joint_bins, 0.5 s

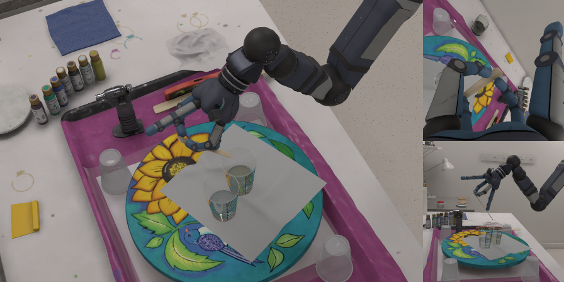R joints 23 29 120 1 -101 86, 505 -218 344, 69 -29 -66, -36 -93 4, 13, tips 0 -16 133, 104 0 138, 0 13 133, -102 0 139. Torso joints 512. Base. Camera 1085 429 1472, -43 -42 -80, -62 78 -8

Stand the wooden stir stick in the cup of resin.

112 96 122 132 202 135 0 128 128 128 128 128 128 128 128 128 128 128 128 128 128 128 128
